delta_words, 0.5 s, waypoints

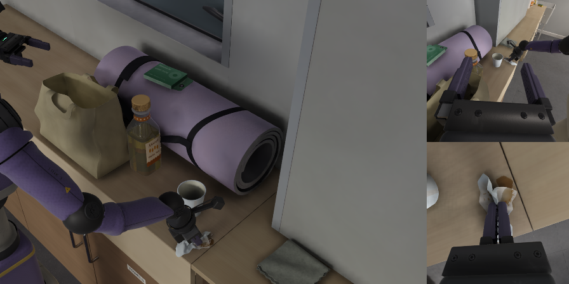R -10 1019 810, 34 92 19, 49 0 -87, 2. L -412 639 1066, 95 7 -29, -29 4 -95, 68. Camera 1934, 2 65 76, 100 -3 0

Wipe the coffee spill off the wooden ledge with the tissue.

R right 19 up 1 near 9 tipaway 0 close 2 L right 1 near 1 tipaway 0
